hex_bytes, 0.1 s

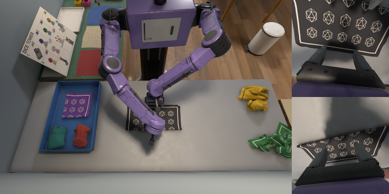R 38 910 229, 1 97 23, -100 0 3, 83. L 41 910 362, 0 100 -7, -100 0 3, 83. Base. Camera 1757, -1 91 42, 100 1 0

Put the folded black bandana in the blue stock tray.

8127FD8398008008001D37F67FF8428008008001CA800800800
